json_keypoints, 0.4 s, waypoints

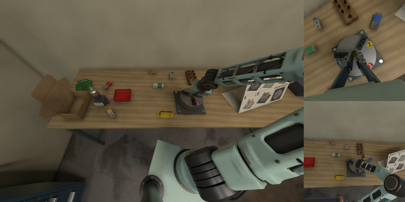R 481 13 954, 43 1 -90, 2 -100 0, 12. Base. Camera -13 156 1516, 52 17 -84, 31 -95 0
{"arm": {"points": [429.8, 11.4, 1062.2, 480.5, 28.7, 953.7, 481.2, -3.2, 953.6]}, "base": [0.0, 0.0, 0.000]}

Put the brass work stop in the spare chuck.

{"arm": {"points": [429.7, 11.6, 1060.7, 480.6, 22.8, 952.1, 481.0, 2.7, 952.1]}}
